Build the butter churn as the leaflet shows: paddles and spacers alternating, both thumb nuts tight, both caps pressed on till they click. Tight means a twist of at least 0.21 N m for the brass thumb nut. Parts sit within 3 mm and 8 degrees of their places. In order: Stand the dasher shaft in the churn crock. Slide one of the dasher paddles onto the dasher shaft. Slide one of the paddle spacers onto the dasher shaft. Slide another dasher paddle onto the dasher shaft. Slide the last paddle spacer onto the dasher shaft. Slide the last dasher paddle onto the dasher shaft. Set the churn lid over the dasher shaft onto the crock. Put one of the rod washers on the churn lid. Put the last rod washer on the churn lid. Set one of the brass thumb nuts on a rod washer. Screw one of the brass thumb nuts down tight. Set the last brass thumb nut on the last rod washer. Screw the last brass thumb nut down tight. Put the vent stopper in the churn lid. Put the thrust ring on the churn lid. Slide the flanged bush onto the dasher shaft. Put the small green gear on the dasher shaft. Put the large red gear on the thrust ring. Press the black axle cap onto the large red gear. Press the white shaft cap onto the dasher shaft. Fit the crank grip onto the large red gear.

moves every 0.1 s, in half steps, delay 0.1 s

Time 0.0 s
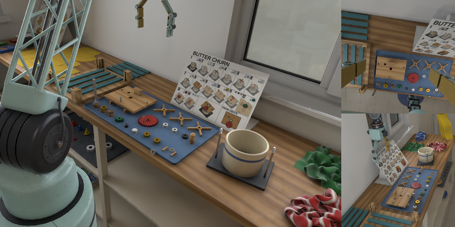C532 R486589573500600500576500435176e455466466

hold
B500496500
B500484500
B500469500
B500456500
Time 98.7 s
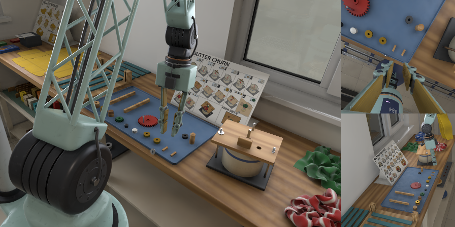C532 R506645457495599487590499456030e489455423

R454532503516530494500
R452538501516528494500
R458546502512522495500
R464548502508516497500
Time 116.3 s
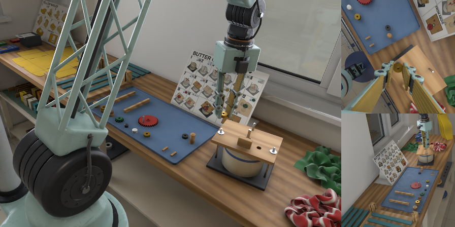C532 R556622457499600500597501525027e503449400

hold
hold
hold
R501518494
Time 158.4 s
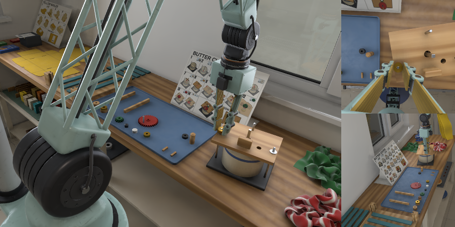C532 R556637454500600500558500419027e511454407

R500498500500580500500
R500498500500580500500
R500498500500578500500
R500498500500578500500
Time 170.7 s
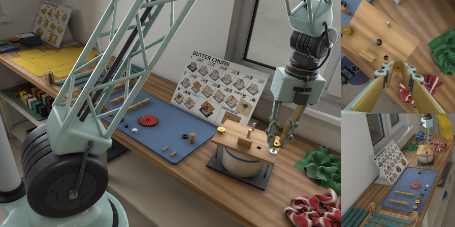C532 R598633431499600500600501496027e532459393

hold
hold
hold
R500500500
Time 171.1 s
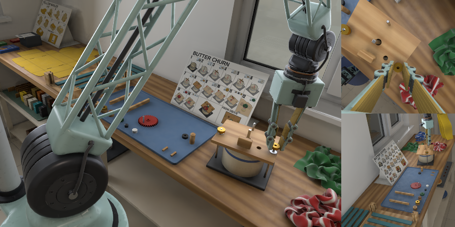C532 R598634431500600500600500496027e532459393

hold
R500504500
R500510500
R500512500
R500508500
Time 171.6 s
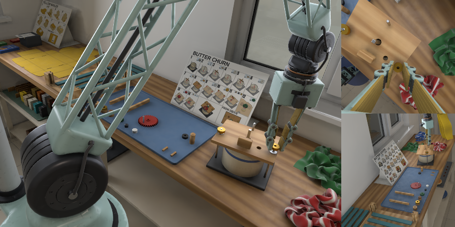C532 R598636431500600500600500496027e533460394

hold
hold
R500504500500534500504
R500504500498570500500
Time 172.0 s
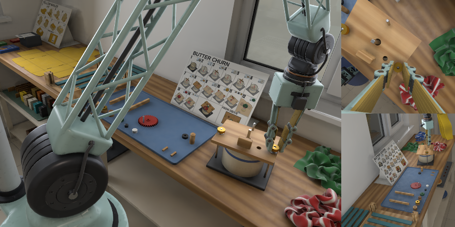C532 R598636431500600500600500496027e533460394

R500504500498582500500
R500502500500582500500
R500502500500582500500
R500502500500582500500
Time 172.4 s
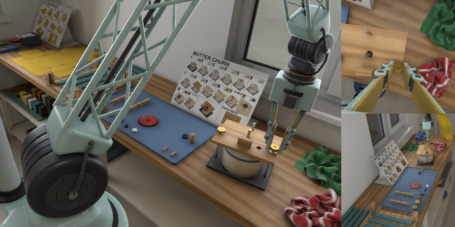C532 R598636431499600500578500437027e534460394

R500502500500582498500
R500502500500584498500
R500502500500582500500
R500502500500582500500
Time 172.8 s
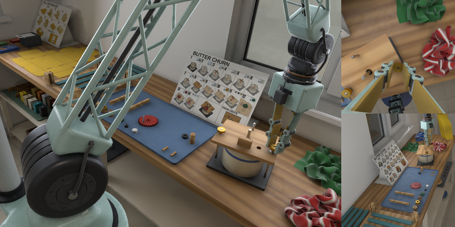C532 R598636431500600500527500404027e534460394

R500502500498582500500
R500502500498582500500
R500502500500582500500
R500502500500582500500
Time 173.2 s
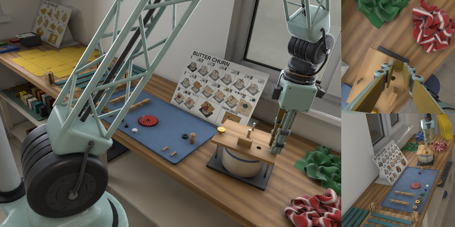C532 R598636431500600500466500406027e534460394

R500502500500582500500
R500502500500582500500
R500502500498582500500
R500502500498582500500
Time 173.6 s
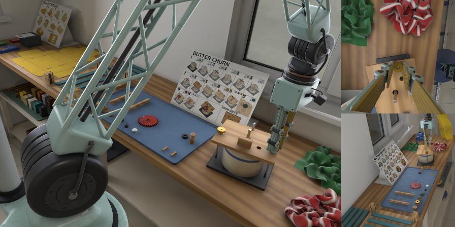C532 R598636431499600500417499444027e534460394

R500502500500582500500
R500502500500580500500
R500502500500580500500
R500502500500582500500
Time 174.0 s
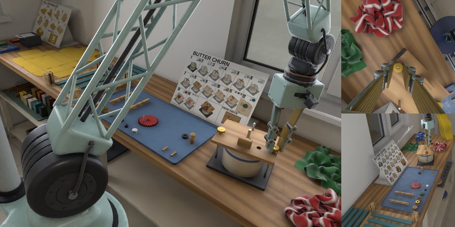C532 R598636431499600499400499502027e534460394

R500502500500582500500
R500502500498582498500
R500502500500576498500
R500502500500546500500
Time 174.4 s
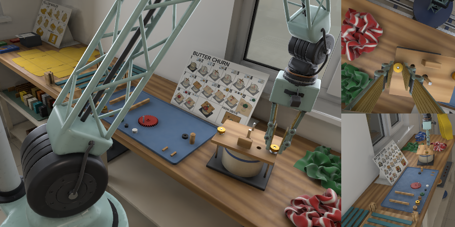C532 R598636431499600499420500559027e534460394

R500502500500516500500
hold
hold
R500502500500500500510
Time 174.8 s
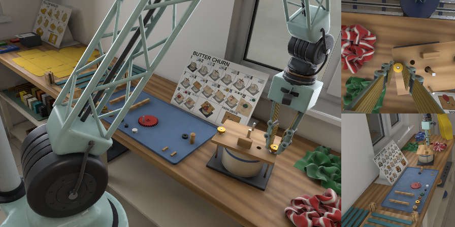C532 R598636431499600500429500570027e534460394

R500502500500500500508
hold
hold
R500498500500494500500
